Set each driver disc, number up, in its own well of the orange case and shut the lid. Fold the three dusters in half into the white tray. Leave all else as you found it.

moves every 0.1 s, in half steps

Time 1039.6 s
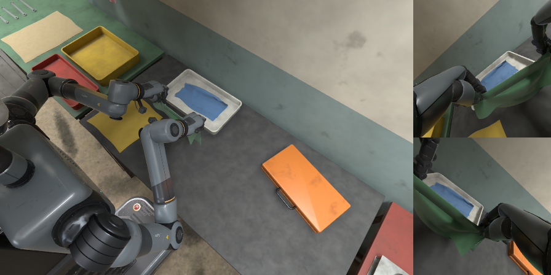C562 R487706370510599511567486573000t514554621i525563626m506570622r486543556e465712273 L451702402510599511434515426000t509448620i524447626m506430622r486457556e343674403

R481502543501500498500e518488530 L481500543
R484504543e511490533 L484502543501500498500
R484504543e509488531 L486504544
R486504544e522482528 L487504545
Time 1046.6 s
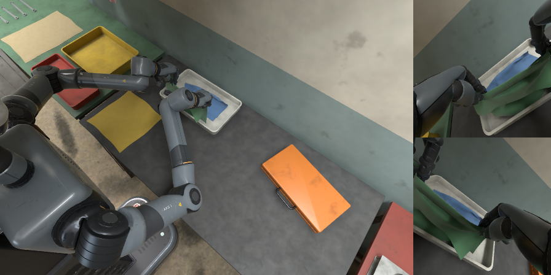C562 R496718405506600506566492574000t514554621i525563626m506570622r486543556e480695297 L460714438506600507433509426000t509447620i524447626m506429622r486457556e350672405

R507508507507500493500 L514514515506500495500
R507506507509500494500 L514514515507500493500
R507506507509500494500 L514514515507500493500
R507506507507500493500 L512516514507500493500
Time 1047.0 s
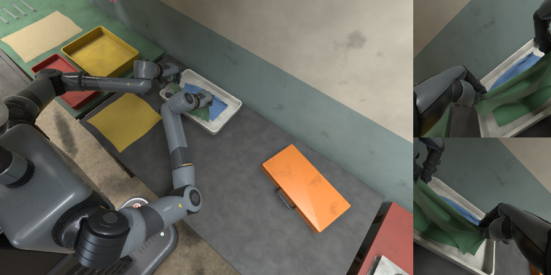C562 R497719407510599512566484574000t514554621i525563626m506570622r486543556e480696296 L463717441510599512434516427000t509447620i524447626m506429622r486457556e352674404

R505504506506500495500 L511514513505500494500
R504504505505500496500 L507512510504500495500
R503504502 L505508506505500496500
R502502501501500498500 L503504502
